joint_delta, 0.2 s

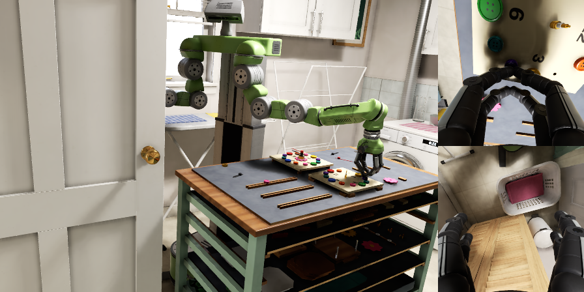R joints 20 -14 96 35 71 -160 -9, 476 -343 78, 0 0 -100, 49 87 0, 126, tips 18 -74 147, 18 74 147, -18 74 147, -18 -74 147. L joints 94 39 43 23 40 -130 37, 8 780 56, -12 3 -99, -7 -100 -2, 0, tips 18 9 145, 18 -3 143, -18 -6 146, -18 5 147. Torso joints 687. Base. Camera 1427 1282 522, -71 -65 -27, -69 72 6

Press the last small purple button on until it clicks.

R495498510494501497507500t500500500i500500500m500500500r500500500 L496503470503477522489500t500489495i500513494m500516491r500482490 T499 B500500500
